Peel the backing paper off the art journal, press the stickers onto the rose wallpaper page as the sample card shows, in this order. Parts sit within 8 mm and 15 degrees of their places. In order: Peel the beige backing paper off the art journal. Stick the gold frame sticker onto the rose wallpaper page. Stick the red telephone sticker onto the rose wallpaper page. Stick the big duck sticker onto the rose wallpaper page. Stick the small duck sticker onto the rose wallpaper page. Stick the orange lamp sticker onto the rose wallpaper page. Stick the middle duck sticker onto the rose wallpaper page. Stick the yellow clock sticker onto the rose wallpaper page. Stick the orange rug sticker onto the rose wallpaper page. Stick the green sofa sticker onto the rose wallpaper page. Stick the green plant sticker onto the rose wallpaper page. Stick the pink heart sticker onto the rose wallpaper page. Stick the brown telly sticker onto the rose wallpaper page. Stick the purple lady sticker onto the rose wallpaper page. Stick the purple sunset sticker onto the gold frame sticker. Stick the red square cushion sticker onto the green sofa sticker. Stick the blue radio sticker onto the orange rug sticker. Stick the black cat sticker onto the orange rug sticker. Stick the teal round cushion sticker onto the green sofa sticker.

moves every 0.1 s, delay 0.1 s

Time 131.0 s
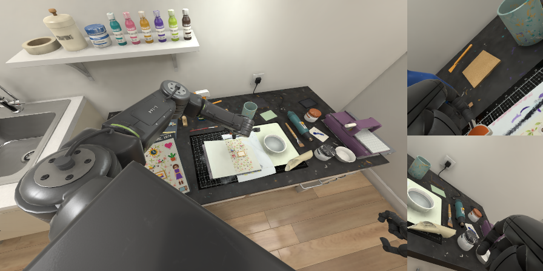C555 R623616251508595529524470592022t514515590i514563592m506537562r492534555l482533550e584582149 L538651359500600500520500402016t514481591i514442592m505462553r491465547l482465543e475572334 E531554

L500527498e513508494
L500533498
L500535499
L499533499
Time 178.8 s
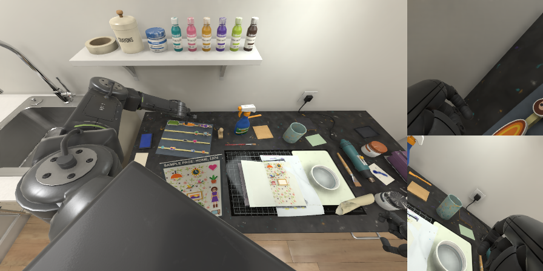C555 R623616251508596529524470592022t514515590i514563592m506537562r492534555l482533550e585582148 L475658393500600500487500401022t514485590i513436591m506464562r492467555l482467550e428567332 E531554

hold
hold
L500505499
L500512499
L500521499500500499500
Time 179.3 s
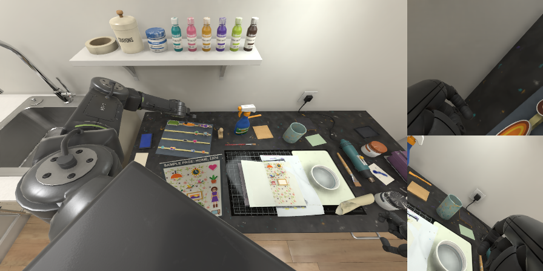C555 R623616251508596529524470592022t514515590i514563592m506537562r492534555l482533550e585582149 L475659393500600500487500401022t514485590i513436591m506464562r492467555l482467550e428567332 E531554

L500528500
L500528500
L500526500
L500520499
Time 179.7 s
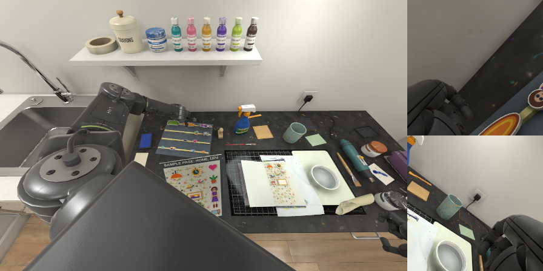C555 R623616251508596529524470592022t514515590i514563592m506537562r492534555l482533550e585582148 L476667393500600500487500401022t514485590i513436591m506464562r492467555l482467550e432573332 E531554

L499514499
hold
L499503499
hold
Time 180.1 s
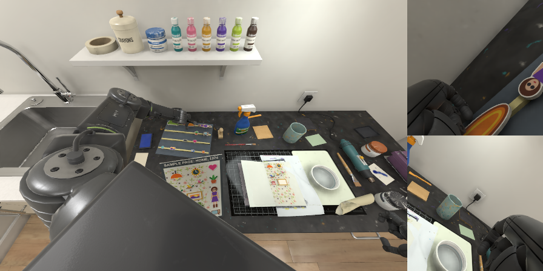C555 R623616251508596529524470592022t514515590i514563592m506537562r492534555l482533550e585582148 L476672393500600500487500401022t514485590i513436591m506464562r492467555l482467550e434576331 E531554

Lt500498500i500503500
Lt500496500i500505500
hold
Lt500496500i500505500
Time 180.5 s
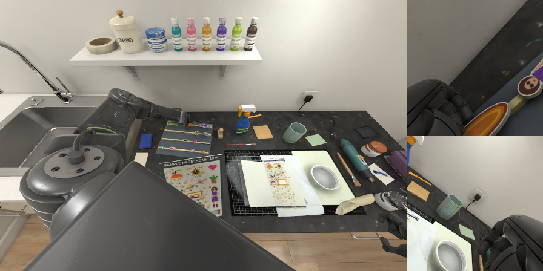C555 R623616251508596529524470592022t514515590i514563592m506537562r492534555l482533550e585582149 L475672393500600500487500401020t514483590i514439592m506464562r492467555l482467550e434576331 E531554

Li501505500
Lt500501500i501505500
L500500500t500501500i500501499
Lt500498499i500503498m500500499r500499499l501500499
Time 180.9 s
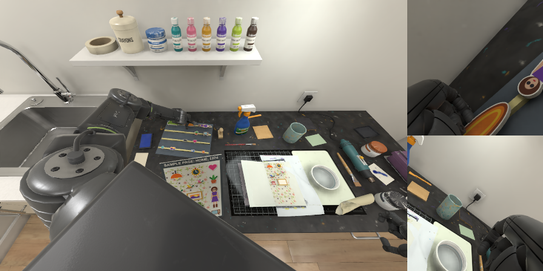C555 R623616251508596529524470592022t514515590i514563592m506537562r492534555l482533550e585582149 L475672393500600500487500401015t514482590i514443592m506464562r492467555l482467550e434576331 E531554

Lt501494498i501505497m500500497r500500497l501500498
Lt501494498
Lt501493498i501507498m500500497l501500498
Lm500500497r500500498l500500498
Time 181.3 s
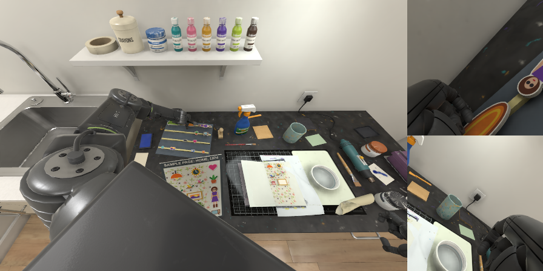C555 R623616251508595529524470592022t514515590i514563592m506537562r492534555l482533550e585582149 L476672393500600500487500401013t514480590i515444591m506464559r492467553l483467548e434576331 E531554

Lr500500498
Lm500500497r500500498l500500498
Lr500500498
hold
L500498500m500499498r500499498l500499498
L500494500
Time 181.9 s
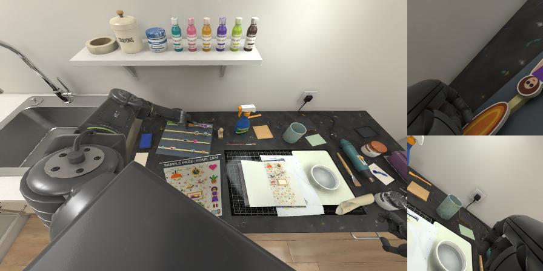C555 R623616251508595529524470592022t514515590i514563592m506537562r492534555l482533550e585582149 L476672393500600500487500401013t514479590i514444591m506464555r492467550l482467546e434576332 E531554

L500488500
L500477499
L501466497t499495498m500499499r499499499l500499499e485477502
L509460491500496500500e486475502
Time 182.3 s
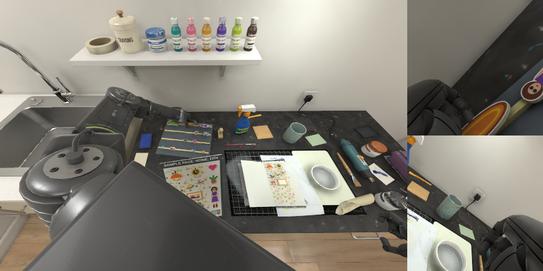C555 R623616251508596529524470592022t514515590i514563592m506537562r492534555l482533550e585582148 L476669393500600500487500401013t515479590i514443592m506463553r492466548l482466544e432574331 E531554

L519459484500491500500e490478502
L532467474500485500500e502487504
L543475467499481500500r500499499e515496507
L550483462499479500500e527502509
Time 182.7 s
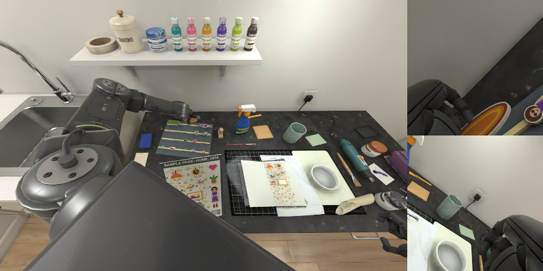C555 R623616251508596529524470592022t514515590i514563592m506537562r492534555l482533550e585582149 L482656388501600501497501400014t514479590i514443592m506462553r491465547l482465543e430567333 E531554

L555488461500479500500e538507510
L557491460500480500500e546510510
L559493461500481500500e553509509
L558494462499483500500e558504508
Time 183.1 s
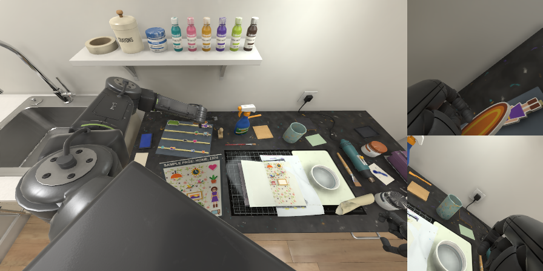C555 R623616251508596529524470592022t514515590i514563592m506537562r492534555l482533550e585582149 L499652376501600500520500402014t514479590i514443592m506462553r491464547l482465543e443569336 E531554

L555494464500485500500e563496507
L548495468500487501500e560491504
L540496474500489501500e553490501
L529497481500492500500e541493499
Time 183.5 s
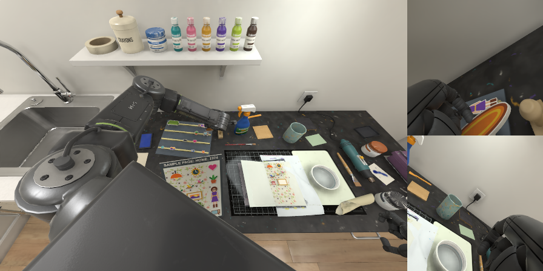C555 R623616251508596529524470592022t514515590i514563592m506537562r492534555l482533550e584582149 L514651366501600500534500406014t514479590i514443592m506462553r491464547l482465543e457569337 E531554

L520497487500494500500e530493499
L511498492
hold
hold
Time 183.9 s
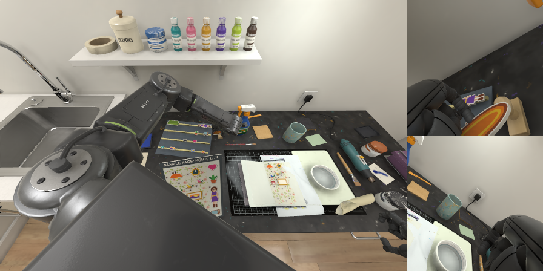C555 R623615250507596529524470592022t514515590i514563592m506537562r492534555l482533550e584582149 L523650361500600500542500409014t514479590i514443592m506462553r491464547l482465543e468566337 E531554

hold
hold
B498497497
B494490488
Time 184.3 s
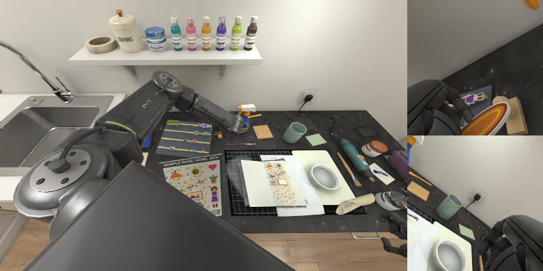C555 R623615250508596529524470592022t514515590i514563592m506537562r492534555l482533550e585582148 L523650361500600500542500409014t514479590i514443592m506462553r491464547l482465543e469565337 E531554

B487479475
B480468463
B474459453
B469453445
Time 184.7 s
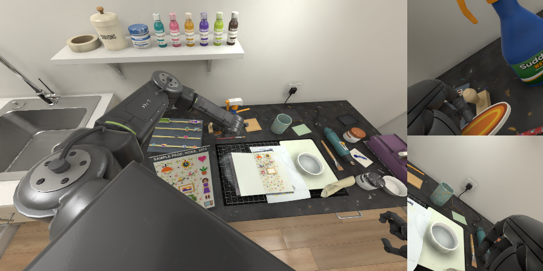C555 R623615249508596528524471592022t514515590i514563592m506537562r492534555l482533550e585582150 L523650360501600500542500409014t514479590i514443592m506462553r491464547l482465543e466565337 E531554

B466449440
B465448438
B466449439
B468453443
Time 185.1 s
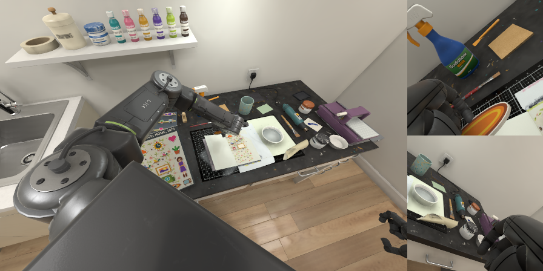C555 R623615250507595529524470592022t514515590i514563592m506537562r492534555l482533550e584582149 L523650361500600500542500409014t514479590i514443592m506462553r491464547l482465543e468565337 E531554

B472458450
B478466460
B485476471
B492487484
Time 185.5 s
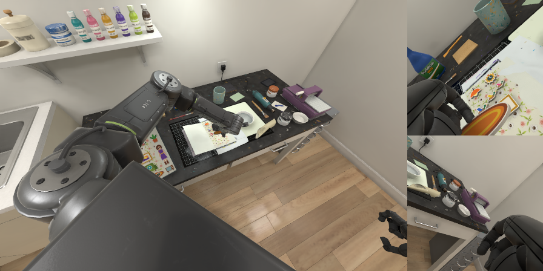C555 R622616252507595529524470592022t514515590i514563592m506537562r492534555l482533550e584582151 L522649362500600501542501409014t514479590i514443592m506462553r491464547l482465543e467566339 E531554

hold
hold
hold
hold
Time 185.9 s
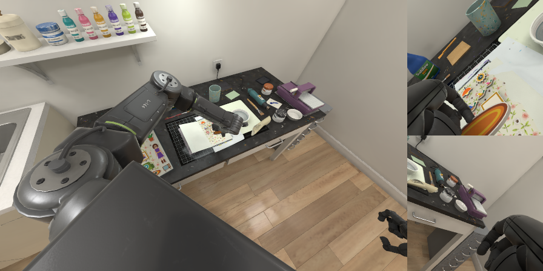C555 R623615251508596529524470592022t514515590i514563592m506537562r492534555l482533550e585582148 L523650361500600500542500409014t514479590i514443592m506462553r491464547l482465543e469566337 E531554

hold
hold
hold
hold
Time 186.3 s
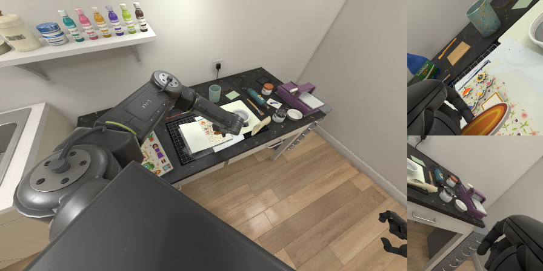C555 R623615251507595529524470592022t514515590i514563592m506537562r492534555l482533550e584582149 L523650361500600500542500409014t514479590i514443592m506462553r491464547l482465543e468566338 E531554

L498504500
L498509500e506501499
L498519500e511505497
L498527501e514510495
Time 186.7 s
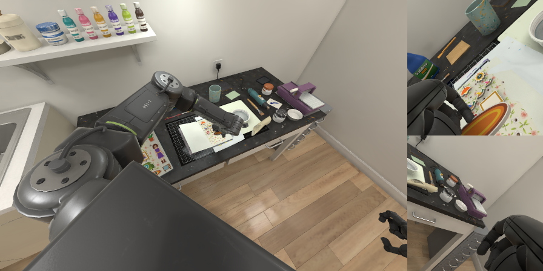C555 R623615250508595529524470592022t514515590i514563592m506537562r492534555l482533550e584582148 L523651361500600500542500409014t514479590i514443592m506462553r491464547l482465543e469566337 E531554

L497532502500499500500e513515494
L497534501
L497532502
L498529501
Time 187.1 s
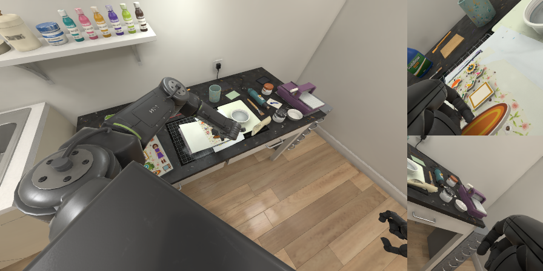C555 R623615250507595529524470592022t514515590i514563592m506537562r492534555l482533550e584582148 L522663362500600500543500410014t514479590i514443592m506462553r491464547l482465543e474571335 E531554

L498524501500500500500
L498520500
L498515500
L498510500t500496499i501506498
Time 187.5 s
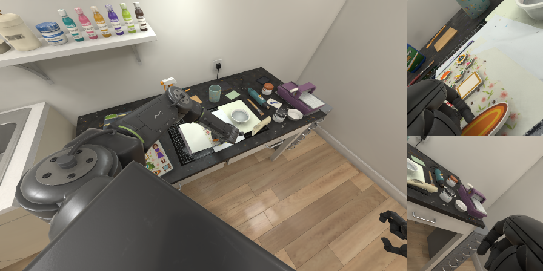C555 R623615251507595529524470592022t514515590i514563592m506537562r492534555l482533550e584582149 L522670362500600500543500410014t514479590i514443592m506462553r491464547l482465543e475576333 E531554

L499506499t500499499i500502499
Lt500501500i500499500
Lt500502500i500499500
Lt500502500i500498500
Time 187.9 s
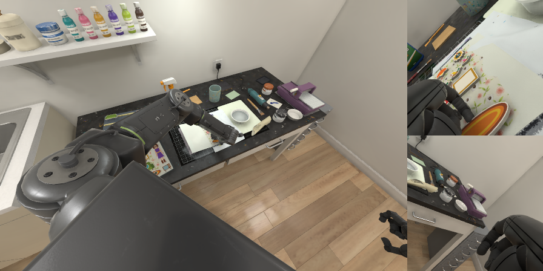C555 R623615251508595529524470592022t514515590i514563592m506537562r492534555l482533550e584582149 L522671362500600500543500410015t514480591i514442592m506462553r491464547l482465543e476578332 E531554

Lt500503500i500498500
Lt499503500i499496500
L499500500
Li499496501
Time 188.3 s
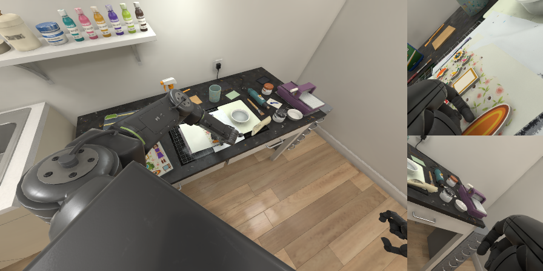C555 R623615251507595529524470592022t514515590i514563592m506537562r492534555l482533550e584582149 L522671362500600500543500410020t513484591i514440591m506462553r491464547l482465543e476578332 E531554

hold
L499499500t500499500
L499496500
L499493500t501497500i500502500m500502510r500502509l501502507
L499492500t502495500i501506500
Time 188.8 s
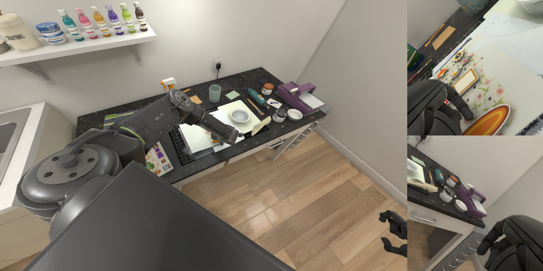C555 R623615251507596529524470592022t514515590i514563592m506537562r492534555l482533550e584582149 L522670362500600500543500410020t513483591i513438592m506463554r491465549l482466544e476577332 E531554

L499493500t501495500
Li501505500l500500502
Li501505500
Lt500499500
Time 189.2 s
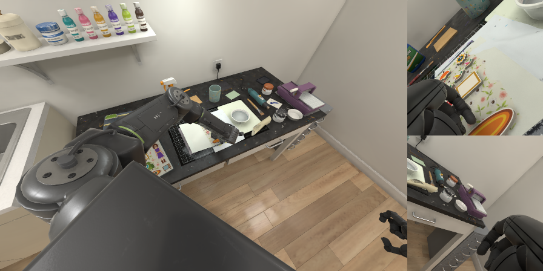C555 R623615251507595529524470592022t514515590i514563592m506537562r492534555l482533550e584582149 L522669362500600500543500410011t514478591i515445592m506464562r491466556l482467550e475576333 E531554

L498501500t500498500i500503500
L498503500t501497500
L498506499t501496500
L499507499t500499499i500503499m500500499r500500499l500500499
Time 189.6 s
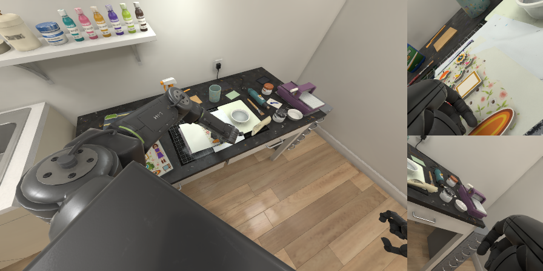C555 R623615251507595529524470592022t514515590i514563592m506537562r492534555l482533550e584582149 L522670362500600500543500410007t515475591i515448592m506464562r491466556l482467550e475577333 E531554

L499508499i500500499m500499500r501500500l500501500
Li500501500
Lt500497499i500503499m500500499r500500499l500500499
Lt501495499i501506499m500500497r499500497l501500498
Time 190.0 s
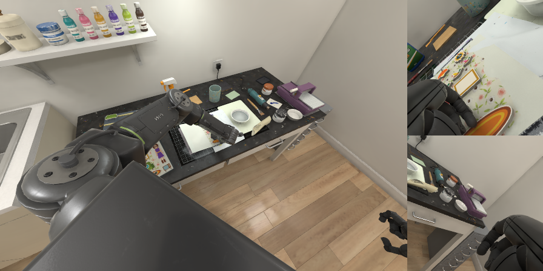C555 R623615251508595529524470592022t514515590i514563592m506537562r492534555l482533550e585582149 L522671363500600500543500410005t515474589i515449590m506463562r492466555l482468550e476578333 E531554

hold
Lt500496500m500500497r500500498l501499498
Li500501501m500500497r500500498l501500498
Lt500500501i499498502r500500498
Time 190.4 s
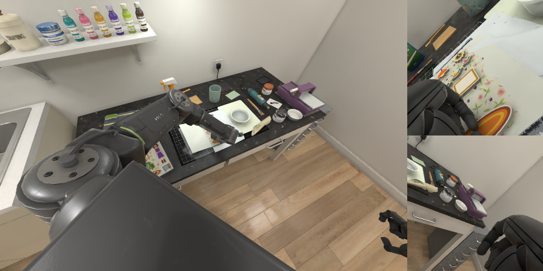C555 R623615251508595529524470592022t514515590i514563592m506537562r492534555l482533550e585582149 L522671363500600500543500410000t515469588i516454588m506463558r492466553l483467548e476578332 E531554

L499499499t500501502i499496503m500500497r500500498l500500498
L499493499t500502502r500499498
L499481500i499496503m499500500r500499499l500499500
L498468501t500502501m500500502r500499500
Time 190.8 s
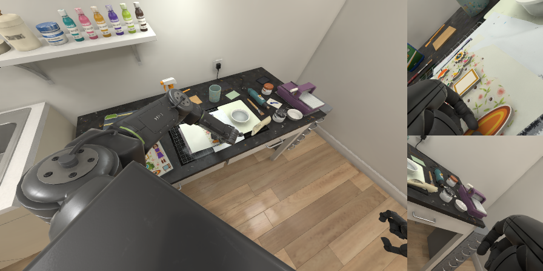C555 R623615251507596529524470592022t514515590i514563592m506537562r492534555l482533550e584582149 L522669362500600500543500410001t515470589i515451591m505463555r492466550l482467546e475576333 E531554

L496455501500501500500t499506502i499494501m500500503r500500501
L493449502500502500500t498515503i498486502m500500504r500500503l500500502e480466513
L489452505500503500500t498518502i498481501m500500505r500500503l500501503e480462512
L485459507500504500500t499515501i498485501r500500503l500501503e482463510
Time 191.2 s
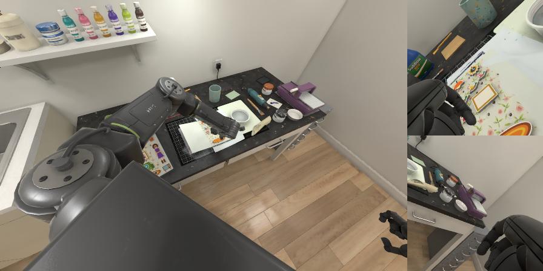C555 R623615251507595529524470592022t514515590i514563592m506537562r492534555l482533550e584582149 L521655363500600500541500409020t513483592i513438593m505463560r492466553l482467548e469567337 E531554

L486470507499504500500t499509500e484470507
L488479505499503500500r500500502l500500501e488478505
Lt500502500e493489502
L495494501
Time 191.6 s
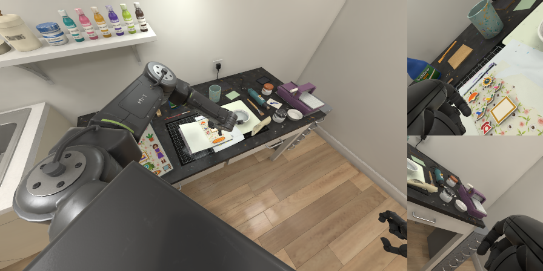C555 R623615251507595529524470592022t514515590i514563592m506537562r492534555l482533550e585582149 L517647365500600500538500407033t512492592i512430593m505463562r492466555l482467550e464559339 E531554

hold
hold
hold
hold
B504505507
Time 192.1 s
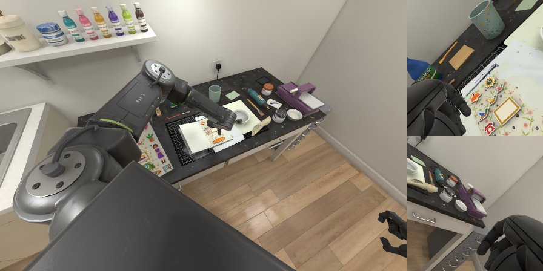C555 R623616251508595529524470592022t514515590i514563592m506537562r492534555l482533550e584582149 L517647365500600500538500407033t513492592i512430593m505463562r492466555l482467550e464559339 E531554

B510515518
B516526531
B522535542
B527543552
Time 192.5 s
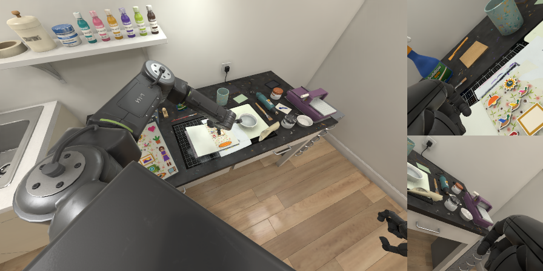C555 R622616252507595529524470592022t514515590i514563592m506537562r492534555l482533550e583583147 L516647366500600500538500407033t513492592i512430593m505463562r492466555l482467550e465559339 E531554

L499501501500501500500 B531549560
B532553565
B533555566
B533554565
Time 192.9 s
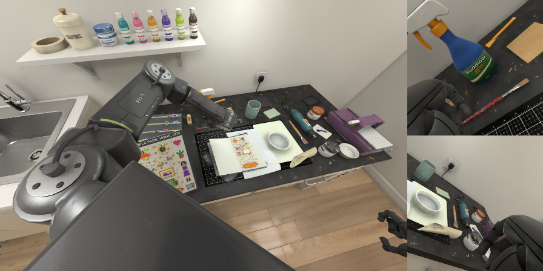C555 R622616251507596529524470592022t514515590i514563592m506537562r492534555l482533550e584582148 L516647365500600500537500407033t513492592i512430593m505463562r492466555l482467550e463559339 E531554

B531551562
B528546557
L499498498 B524539548
B519530537
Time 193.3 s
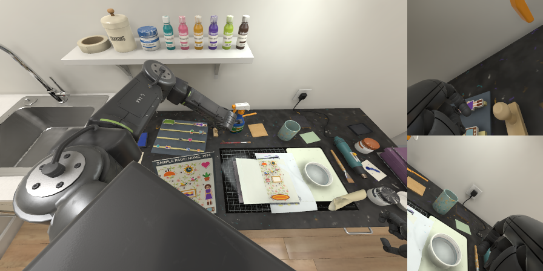C555 R623615250508596528524471592022t514515590i514563592m506537562r492534555l482533550e585582147 L517647364500600499537499407033t513492592i512430593m505463562r492466555l482467550e464559337 E531554

B513520524
B506509511
hold
hold
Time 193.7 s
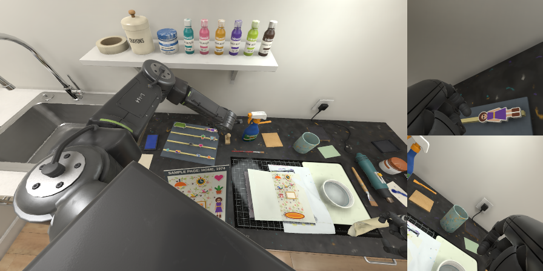C555 R623615250508596528524471592022t514515590i514563592m506537562r492534555l482533550e585582147 L517647364500600499537499407033t513492592i512430593m505463562r492466555l482467550e465559337 E531554

hold
hold
hold
hold
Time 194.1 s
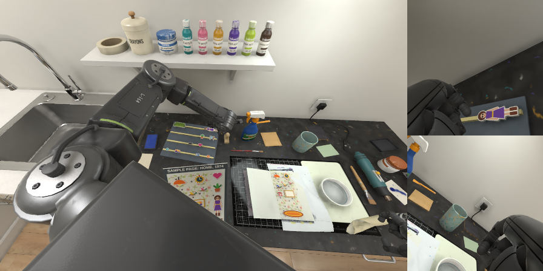C555 R623616251508596529524470592022t514515590i514563592m506537562r492534555l482533550e585582148 L517647365500600500537500407033t513492592i512430593m505463562r492466555l482467550e464559339 E531554

hold
hold
L495500501500501500500
L488501505500503500500
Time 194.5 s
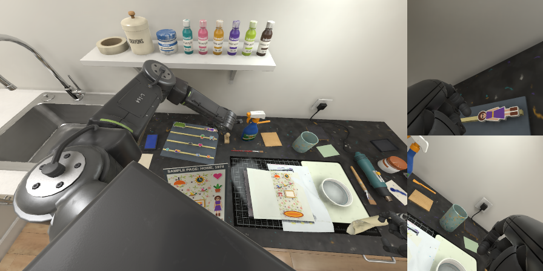C555 R623616251508595529524470592022t514515590i514563592m506537562r492534555l482533550e584582149 L517647365500600500537500407033t513492592i512430593m505463562r492466555l482467550e464559339 E531554

L477503510500506500500
L467505515500509500500
L455507520500513499500
L446509524500515499500e442505495
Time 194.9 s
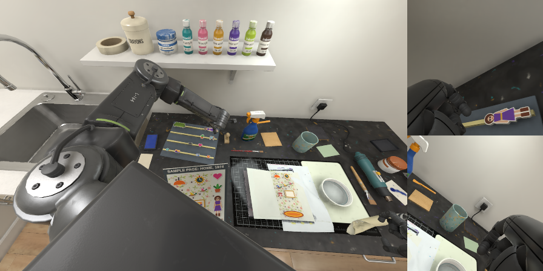C555 R623616250507595529524470592022t514515590i514563592m506537562r492534555l482533550e584582148 L510648368500600500530500405033t513492592i512430593m505463562r492466555l482467550e458559339 E531554

L440510527500517499500e435510490
L436511529501518500500e434512485
L435511530501519500500e439509482
L435511530501519500500e448504482
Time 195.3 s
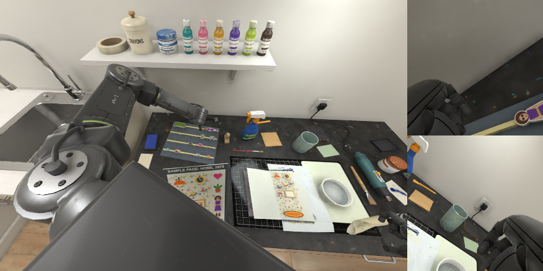C555 R623616250507595529524470592022t514515590i514563592m506537562r492534555l482533550e585582148 L492652377500600500512500401033t513492592i512430593m505463562r492466555l482467550e440560337 E531554

L437511529501519500500e456503482
L439512527501518500500e465504484
L447510524501516500500e474503487
L455509520501513500500
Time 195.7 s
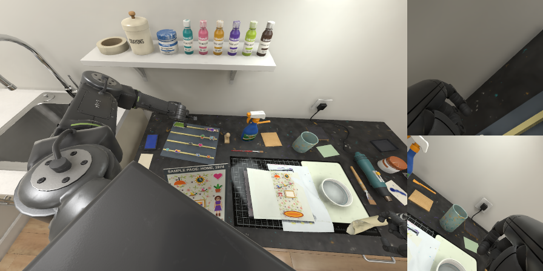C555 R623616251508595529524470592022t514515590i514563592m506537562r492534555l482533550e585582149 L473656387500600500492500400033t513492592i512430593m505463562r492466555l482467550e425562332 E531554

L467506515500510500500
L477504510500507500500
L486502505
hold
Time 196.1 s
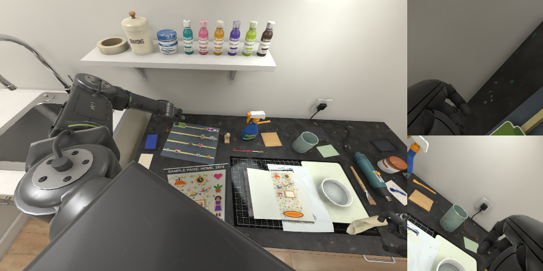C555 R623616251508596529524470592022t514515590i514563592m506537562r492534555l482533550e585582149 L462658392500600500480500402033t513492592i512430593m505463562r492466555l482467550e421563329 E531554

hold
hold
hold
L500505500
L500512500
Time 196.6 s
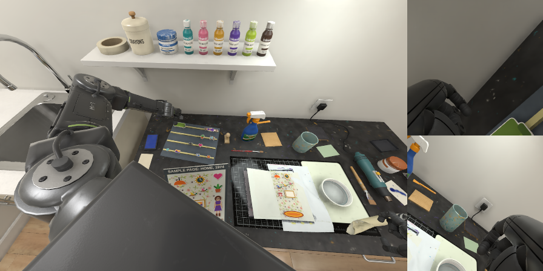C555 R623616251508596529524470592022t514515590i514563592m506537562r492534555l482533550e585582149 L461658392500600500480500402033t513492592i512430593m505463562r492466555l482467550e420563329 E531554

L500521500
L500527499
L500528499
L500526499
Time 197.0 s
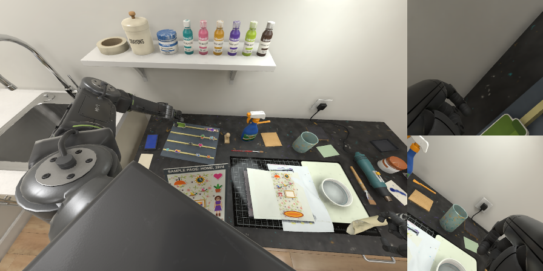C555 R623616251508596529524470592022t514515590i514563592m506537562r492534555l482533550e585582149 L461665392500600500480500402033t513492592i512430593m505463562r492466555l482467550e424568330 E531554

L500520499
L500514499
hold
hold
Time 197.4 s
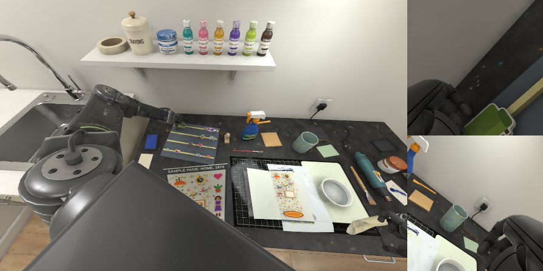C555 R623616251508596529524470592022t514515590i514563592m506537562r492534555l482533550e585582148 L461671392500600500480500402033t513492592i512430593m505463562r492466555l482467550e426572329 E531554

L500501499
Lt500497498i500502498
Lt501495498i501504498
Li501504499
